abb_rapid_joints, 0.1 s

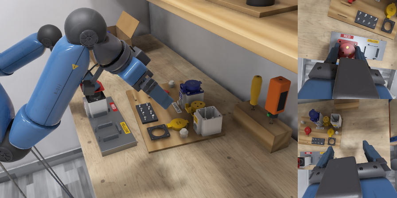R joints 18 2 142 16 -110 -16, 460 -279 288, 58 8 -81, 14 -99 0, 94. L joints -30 -19 135 -13 -91 26, 374 107 148, 47 0 -88, 0 -100 0, 51. Torso joints 830. Base. Camera 264 -786 614, 28 79 -54, 92 -38 -7
T_ROB_R: MoveAbsJ [18.0,1.6,142.5,16.0,-110.1,-15.8], vmax, fine, tool0;
T_ROB_R: g_MoveTo 94.0;
T_ROB_L: MoveAbsJ [-29.7,-19.2,135.1,-13.2,-91.0,26.4], vmax, fine, tool0;
T_ROB_L: g_MoveTo 51.2;
Set_torso [830.4];
Set_base [0.0,0.0,0.0];

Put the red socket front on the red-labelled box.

T_ROB_L: MoveAbsJ [-30.2,-19.7,134.3,-13.8,-89.6,27.5], vmax, fine, tool0;
T_ROB_L: g_MoveTo 45.4;
Set_base [-0.2,0.0,0.0];
